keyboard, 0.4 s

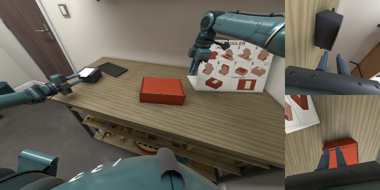R 260 243 451, -1 100 1, -11 1 -99, 19. L -396 318 511, 51 9 85, -5 -99 13, 25. Base. Head 12 42. Camera 400, 0 67 74, 100 0 0

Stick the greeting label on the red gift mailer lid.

R> d1 L> a8 f1 w2 i1 e1 j2
